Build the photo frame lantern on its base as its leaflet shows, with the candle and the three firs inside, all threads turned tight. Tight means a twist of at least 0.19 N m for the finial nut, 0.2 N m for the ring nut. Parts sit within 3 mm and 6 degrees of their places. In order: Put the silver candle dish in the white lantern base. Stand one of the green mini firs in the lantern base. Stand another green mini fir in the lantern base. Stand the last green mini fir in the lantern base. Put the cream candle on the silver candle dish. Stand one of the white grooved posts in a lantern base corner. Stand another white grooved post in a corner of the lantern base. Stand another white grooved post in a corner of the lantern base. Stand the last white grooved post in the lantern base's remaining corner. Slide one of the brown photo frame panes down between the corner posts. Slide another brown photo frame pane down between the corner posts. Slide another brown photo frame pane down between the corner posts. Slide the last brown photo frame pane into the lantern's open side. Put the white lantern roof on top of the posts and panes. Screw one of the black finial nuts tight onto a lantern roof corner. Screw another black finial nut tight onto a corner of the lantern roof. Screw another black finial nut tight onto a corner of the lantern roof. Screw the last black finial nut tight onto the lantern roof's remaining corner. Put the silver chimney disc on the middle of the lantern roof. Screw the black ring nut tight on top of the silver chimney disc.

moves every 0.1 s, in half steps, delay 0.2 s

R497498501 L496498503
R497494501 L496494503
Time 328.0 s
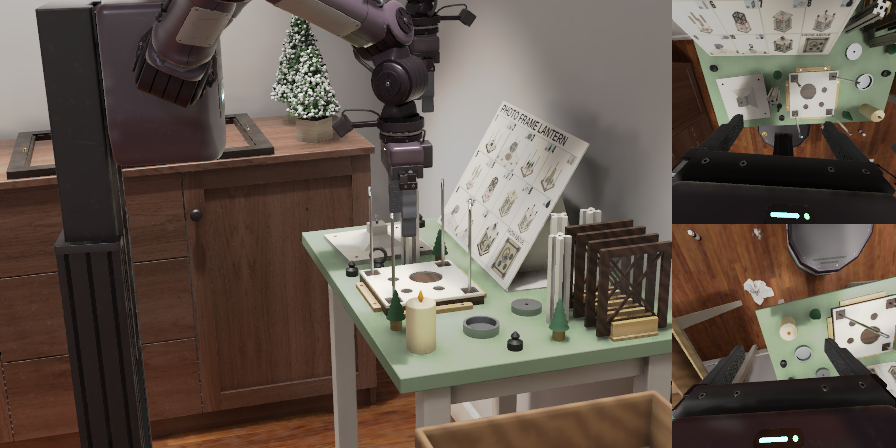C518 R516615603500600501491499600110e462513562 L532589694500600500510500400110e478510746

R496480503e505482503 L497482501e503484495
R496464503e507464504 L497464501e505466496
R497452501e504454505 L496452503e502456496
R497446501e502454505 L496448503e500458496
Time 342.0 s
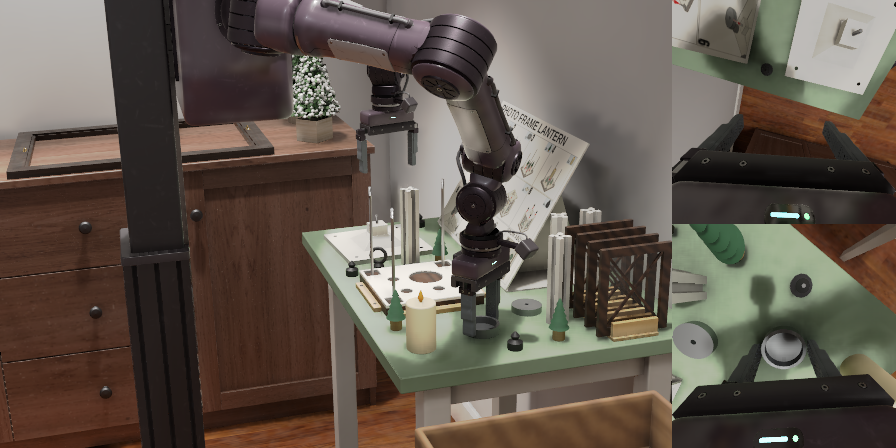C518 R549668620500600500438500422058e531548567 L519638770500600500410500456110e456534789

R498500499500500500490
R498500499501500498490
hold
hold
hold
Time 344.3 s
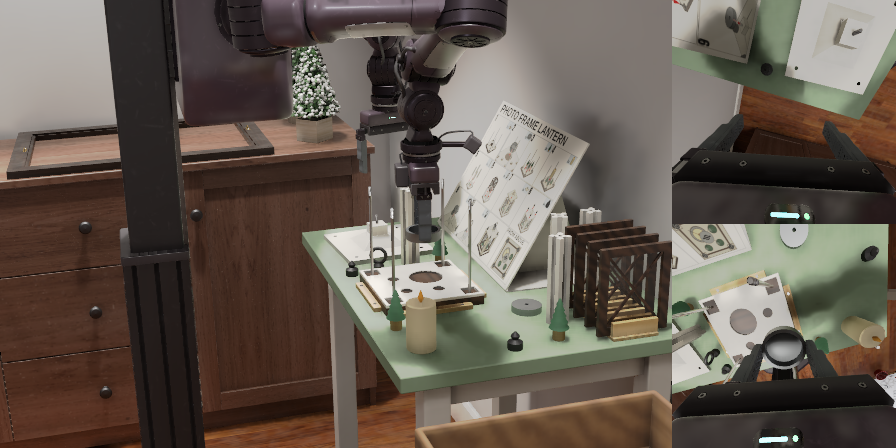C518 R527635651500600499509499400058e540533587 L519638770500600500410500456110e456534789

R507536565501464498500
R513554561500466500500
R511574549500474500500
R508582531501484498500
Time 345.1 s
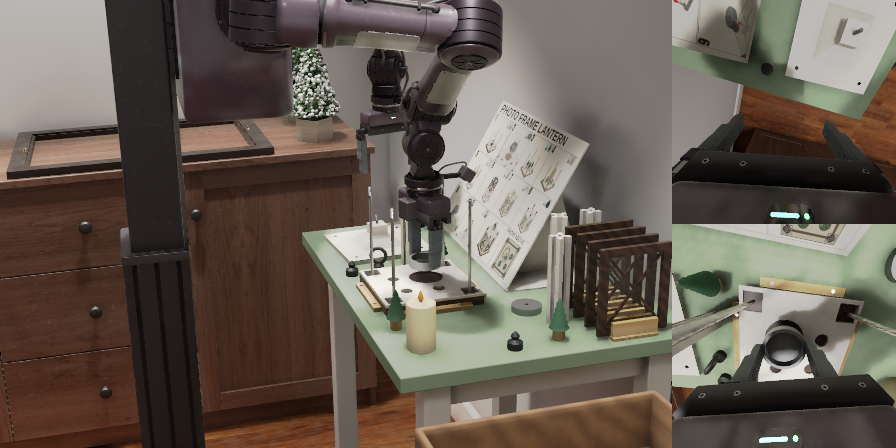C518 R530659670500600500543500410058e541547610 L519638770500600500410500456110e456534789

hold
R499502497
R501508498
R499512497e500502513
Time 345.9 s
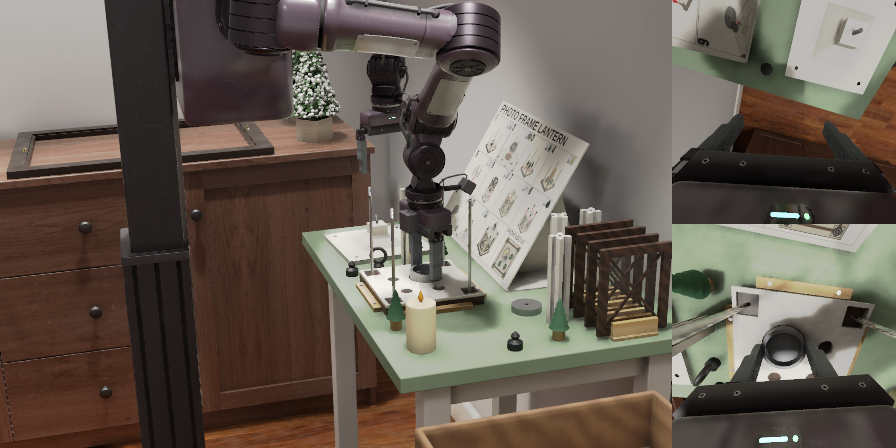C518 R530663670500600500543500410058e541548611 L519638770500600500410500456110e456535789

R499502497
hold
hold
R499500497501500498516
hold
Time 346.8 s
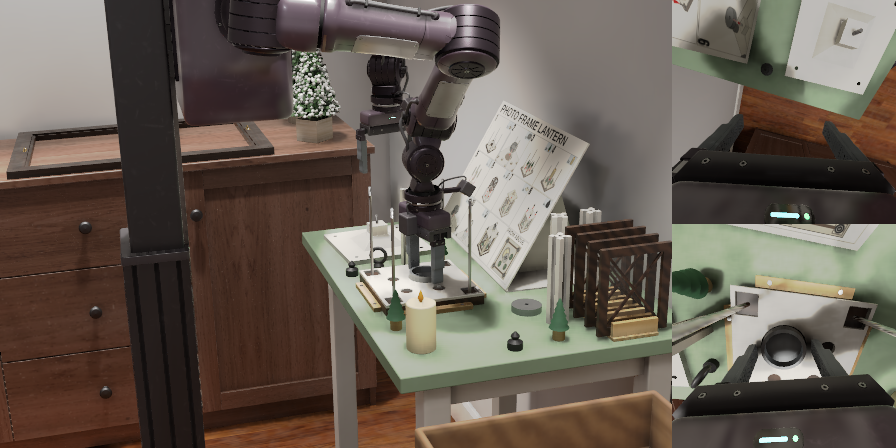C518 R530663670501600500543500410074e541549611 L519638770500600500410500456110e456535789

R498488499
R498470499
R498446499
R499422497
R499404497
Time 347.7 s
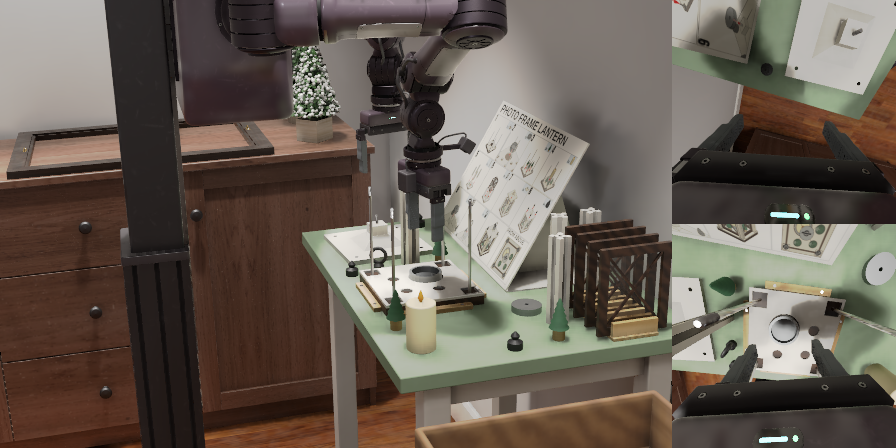C518 R530637670501600501543500410074e542532605 L519638770500600500410500456110e456535789

R509420487e490436481
R526440468499498502460e486442466
R546460443499496502500e484462444
R555476421500496500500
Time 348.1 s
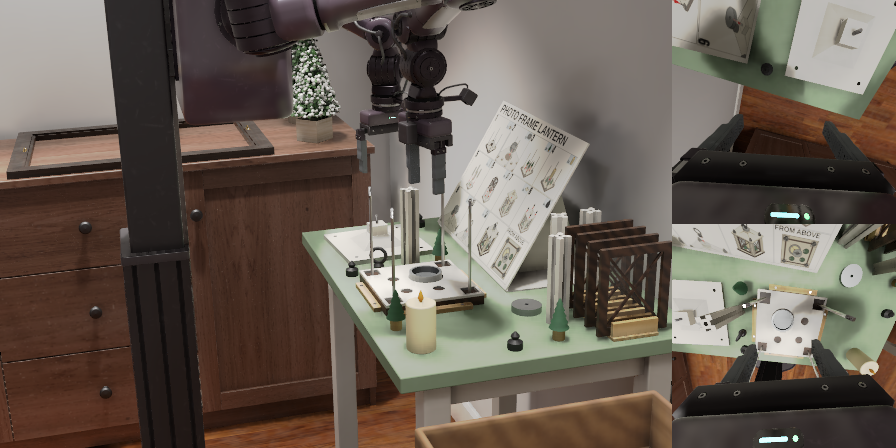C518 R532618669501600501543500410074e540518599 L519638770500600500410500456110e456535789

R554492406500494500500
R540506403499494502500
R517520403497494501500
R486532411498492499500e473514431
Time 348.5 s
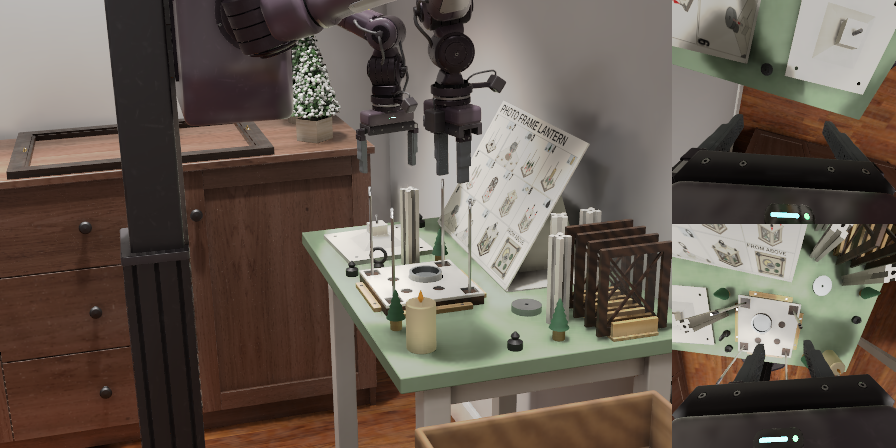C518 R544614651500600501547501412038e535516580 L519638770500600500410500456110e456535789

R455542422500492500500e472518438
R431546439500494500500
R416550454500494500500
R410554469e490552472
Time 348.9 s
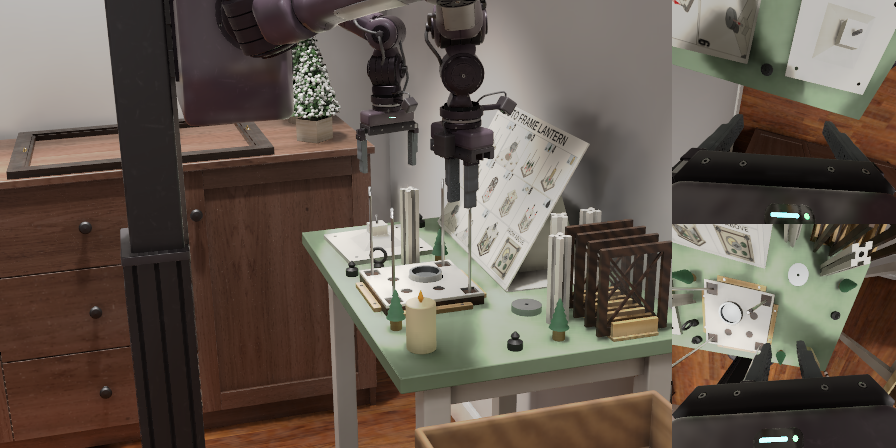C518 R539622633500600500552500414034e529521565 L519638770500600500410500456110e456535789

R412556478500496500500e496560482
R423562484e500562491
R442568490500498500500e503562499
R464564495e500560500
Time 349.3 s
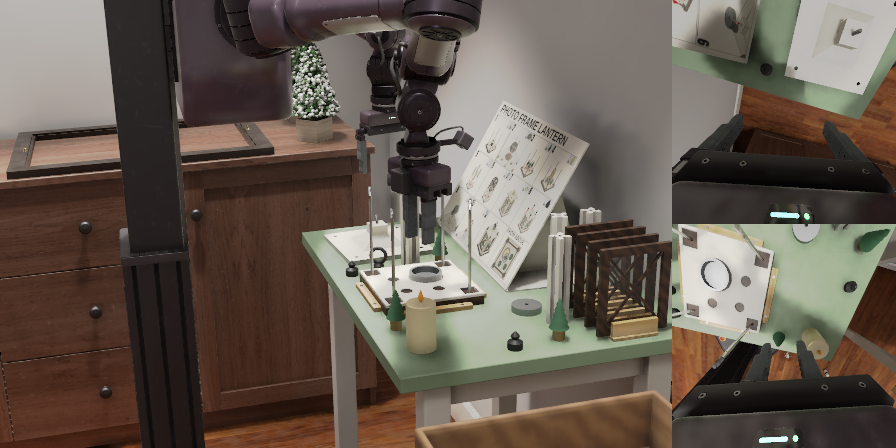C518 R520634626500600500555500416034e528533561 L519638770500600500410500456110e456535789

R486550497e497546501
R496532498e498526504
R498512499e499510502
hold
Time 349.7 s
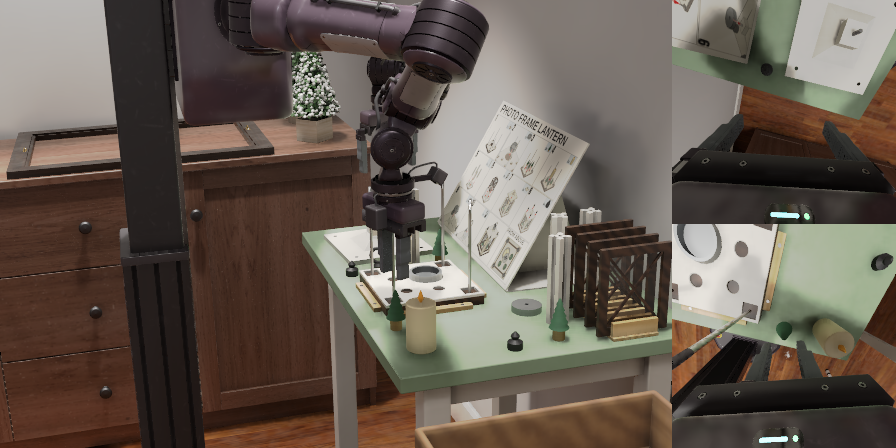C518 R514647625499600500555500417034e528543561 L519638770500600500410500456110e456534789

hold
R500508500
R500518500
R498530499
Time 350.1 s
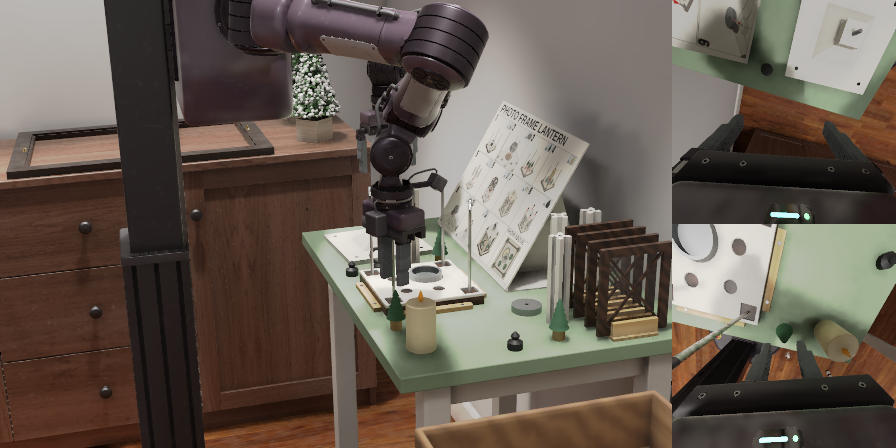C518 R514648625500600500555500417034e527544561 L519638770500600500410500456110e456534789

R499538497
R499534497501500498500
R498522499
R498510499
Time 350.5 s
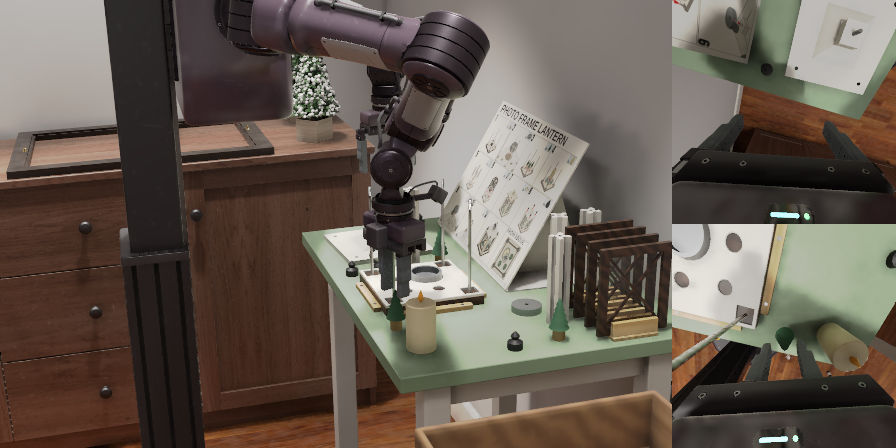C518 R514655625500600500555500417034e528548562 L519638770500600500410500456110e456534789

hold
hold
R498498499500500500466
hold
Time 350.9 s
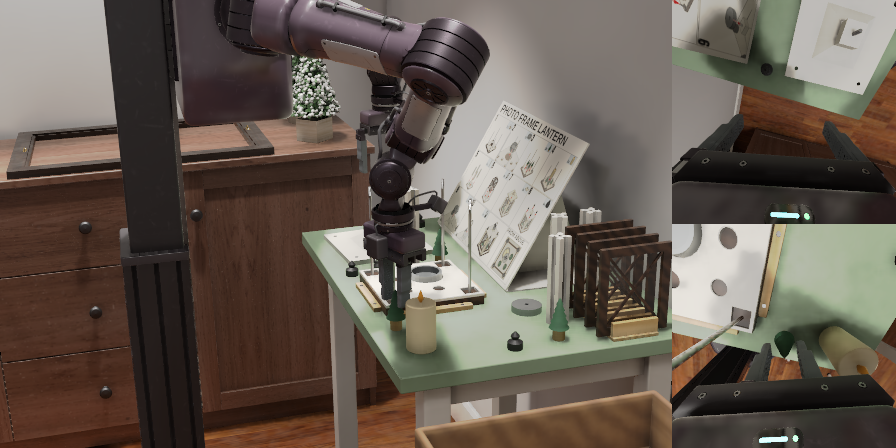C518 R514657625500600500555500417034e528548563 L519638770500600500410500456110e456534789

hold
hold
hold
hold
hold
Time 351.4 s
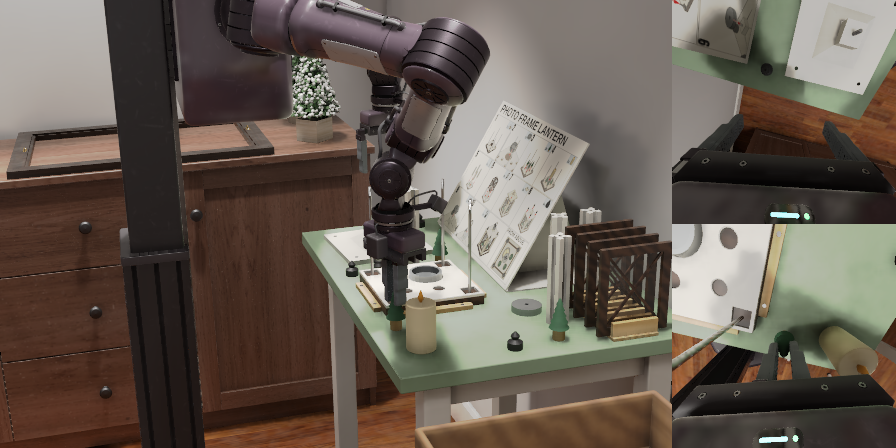C518 R514657625500600500555500417014e528548563 L519638770500600500410500456110e456534789

hold
R498484499
R496464500
R485438512
R473422529e524468526
R462428550500498500500
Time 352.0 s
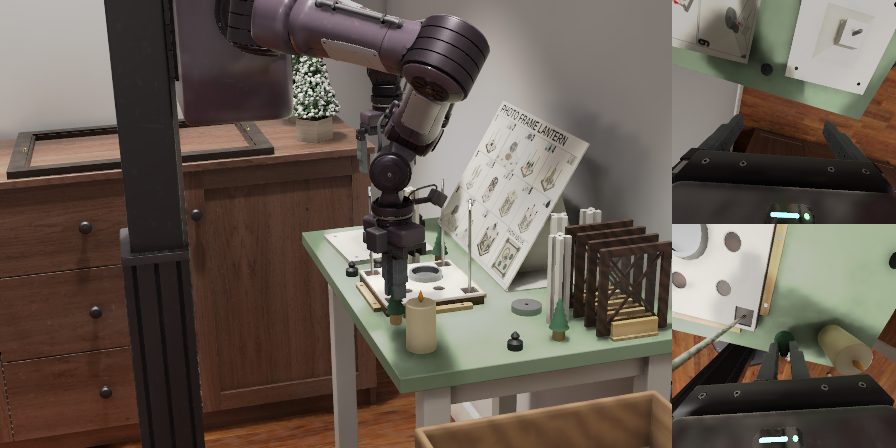C518 R514652626500600500555500417014e528545562 L519638770500600500410500456110e456534789

R457444568498492499500
R465464583498472499500
R479480591500450500500e544480627
R496496586499434502500e529470617
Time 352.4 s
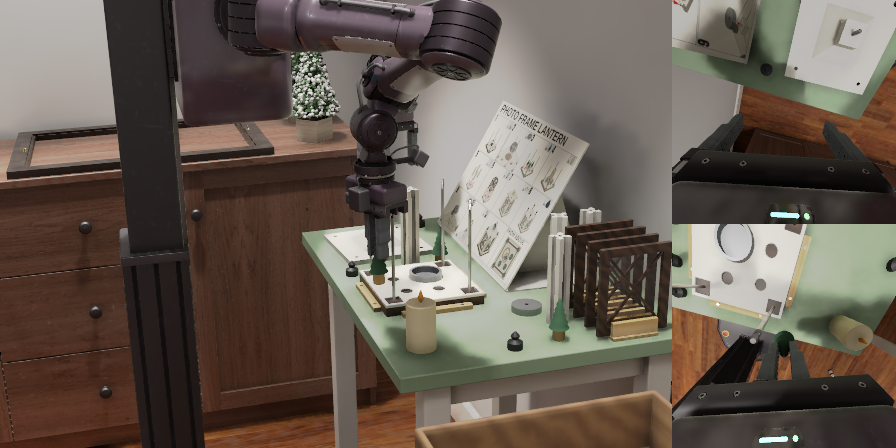C518 R506637638501600500560500420014e538542581 L519638770500600500410500456110e456535789

R513508575500426500500e515476587
R526516566502422501500
R536524560502422501500
R540536553502428501500e501516537
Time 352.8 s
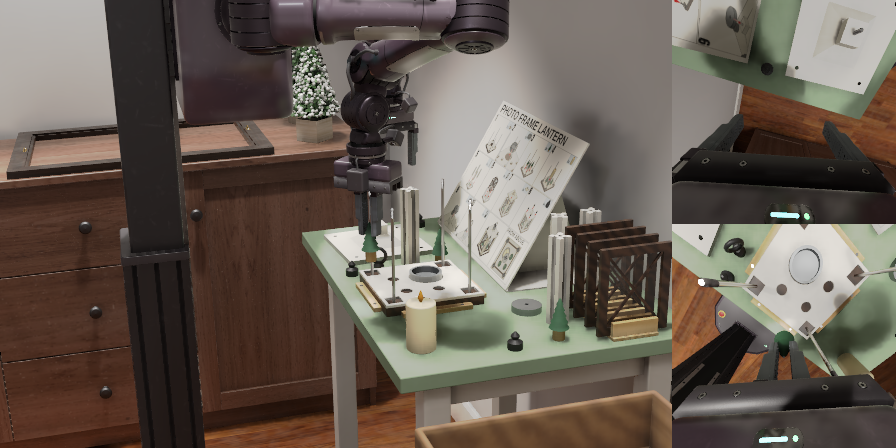C518 R506638657500600500592500460014e542537603 L519638770500600500410500456110e456534789

R538544543500438500500e499526531
R524542524501462498500e499518524
R510532507501484498500e499516511
R501518498e499514502
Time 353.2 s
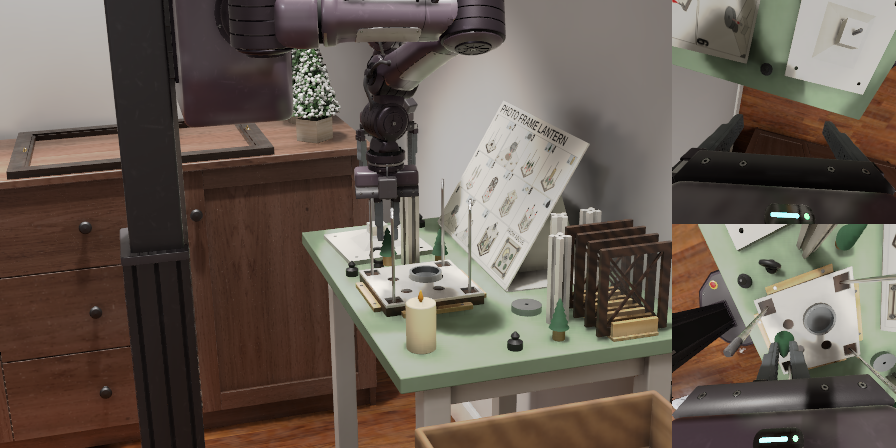C518 R515646668499600500600501509014e542541610 L519638770500600500410500456110e456534789

R499504497e500504500
Re501496503
hold
hold
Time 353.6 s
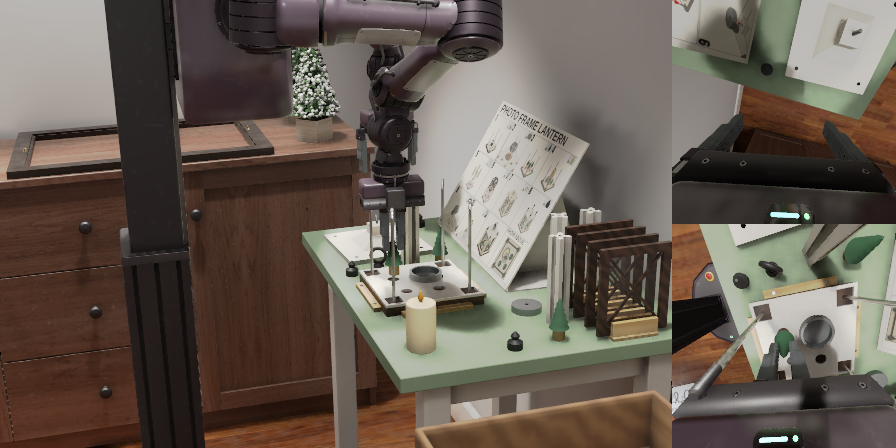C518 R515650669500600500599500513014e542542611 L519638770500600500410500456110e456534789

R498506499501500503500
R496514498
R497516496
R496512498
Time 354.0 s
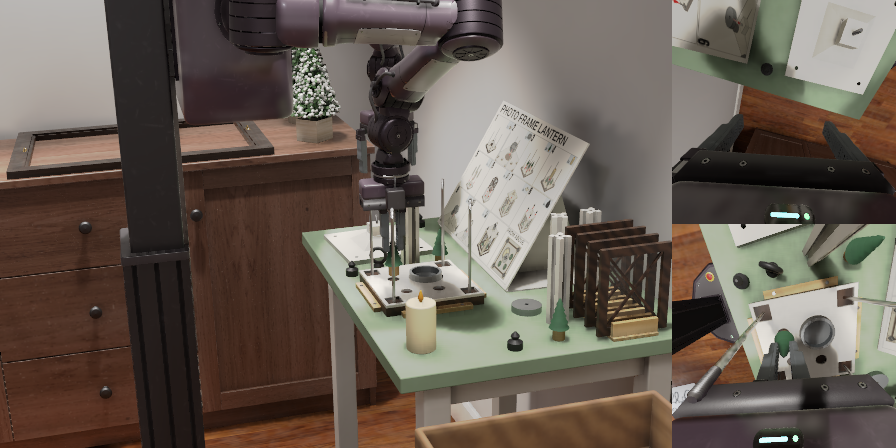C518 R515651669499600500599501513014e542543611 L519638770500600500410500456110e456534789

R498506499
R499502497
hold
hold
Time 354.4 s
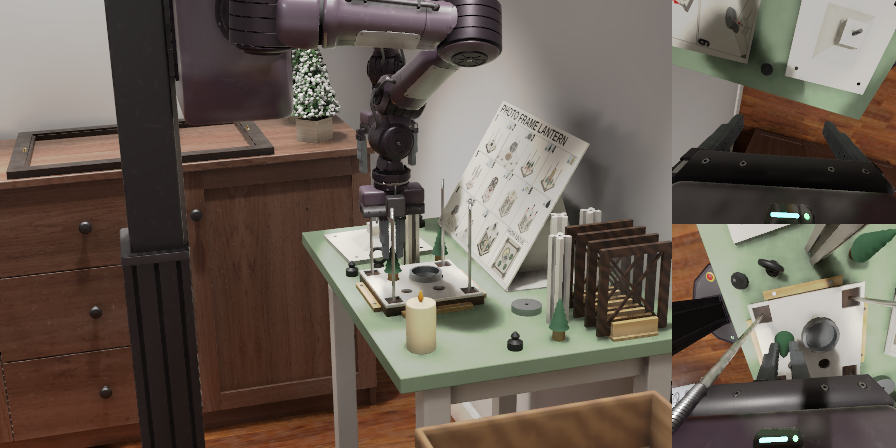C518 R515653669499600500599501513014e542544611 L519638770500600500410500456110e456534789

R499500497500500500517
hold
hold
hold
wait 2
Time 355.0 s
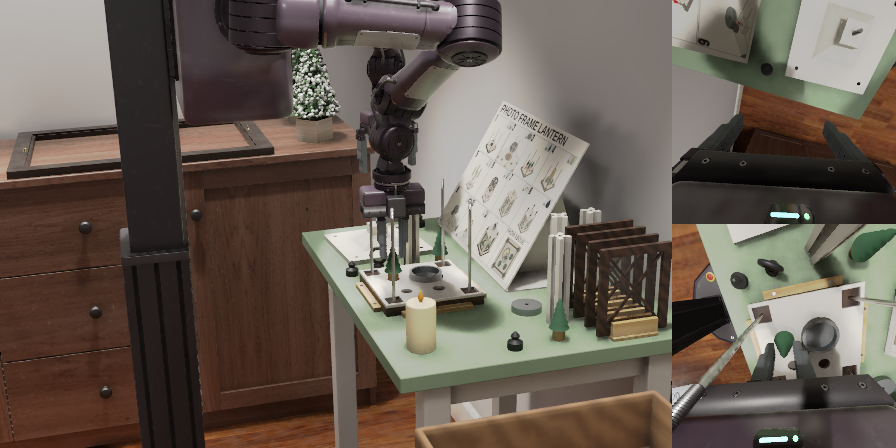C518 R515653669498600500599501513031e542544611 L519638770500600500410500456110e456534789

R498490499
R498474499
R500458496500502500500
R505446491500506500500
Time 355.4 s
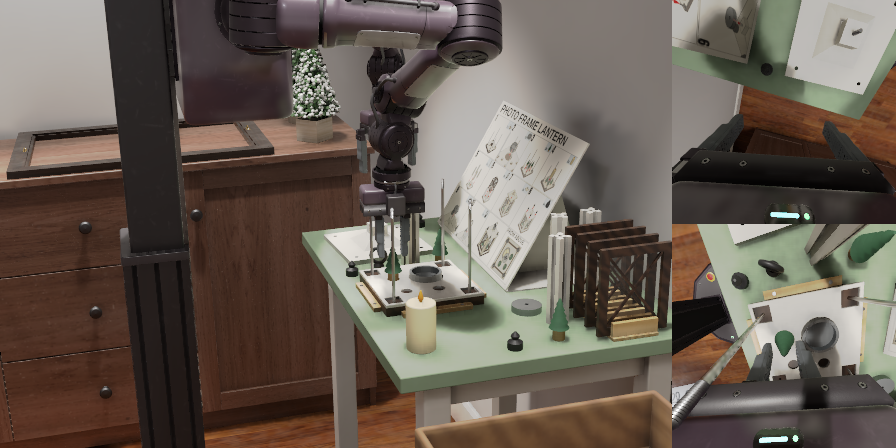C518 R515651669499600500599501513031e542543611 L519638770500600500410500456110e456534789

R517450480500514500503
R530462468500526500500
R540474458500536500500
R545482454500538500500
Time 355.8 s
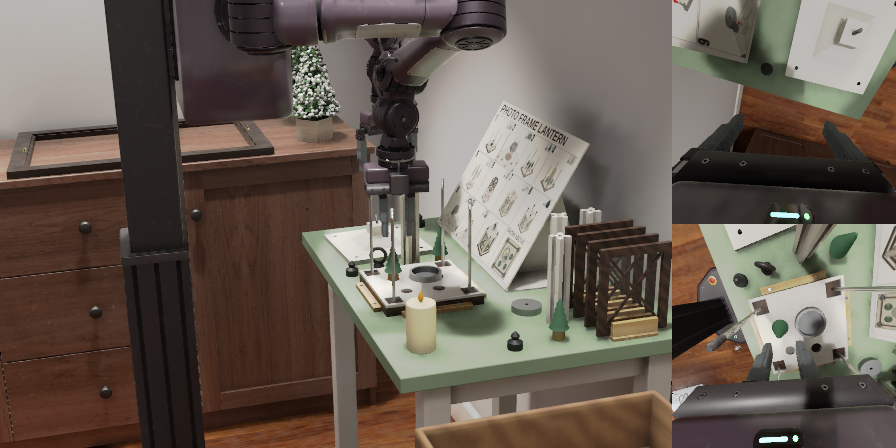C518 R519640665499600500600501502031e542537603 L519638770500600500410500456110e456534789

R546488452500536500500
R548492453500536500500
R549494449500538500500
R552496448500538500500
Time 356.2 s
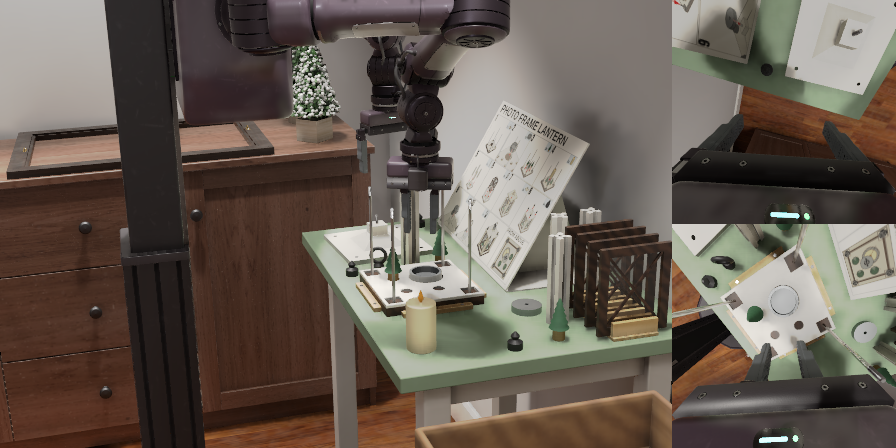C518 R530638655499600501596502473034e541535589 L519638770500600500410500456110e456534789

R554498445498536499500
R558500442499536497500
R562500438501536498500
R568502432500534500500e481492458
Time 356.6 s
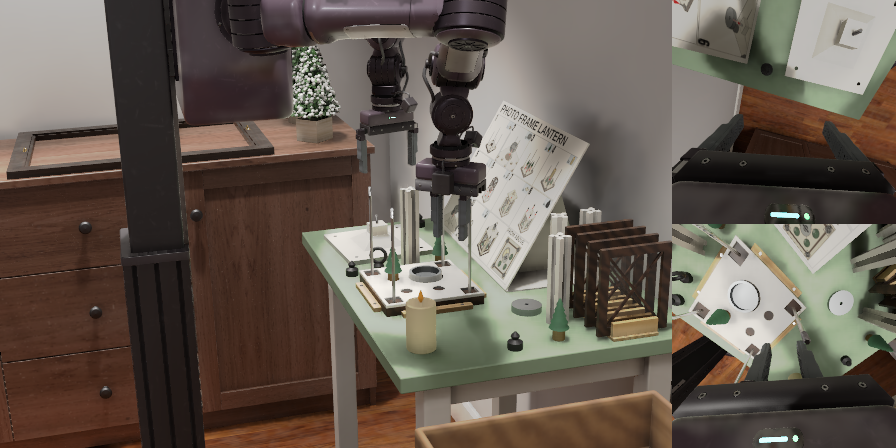C518 R543637644499600501585501447034e537534577 L519638770500600500410500456110e456534789

R572506427500532500500
R575510426498526499500
R573512425498516499500
R575514426500508500500
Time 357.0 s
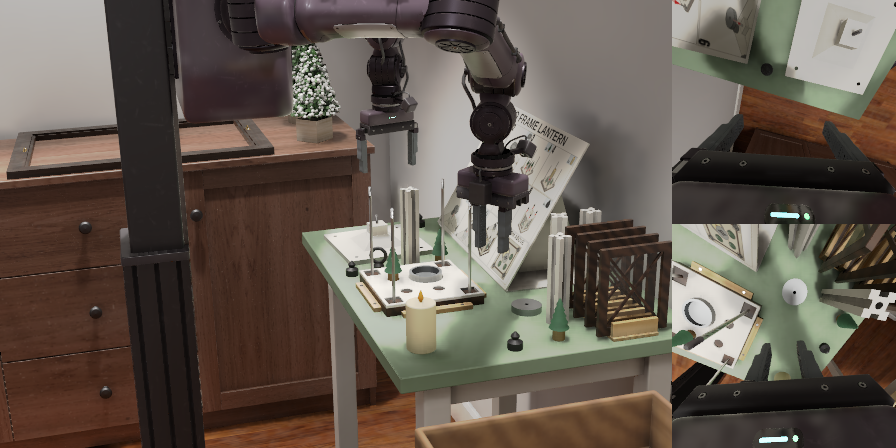C518 R559639628499600500569501428034e533534568 L519638770500600500410500456110e456534789

R571520429
R564526434499500497500
R548528451499500497500
R525528475
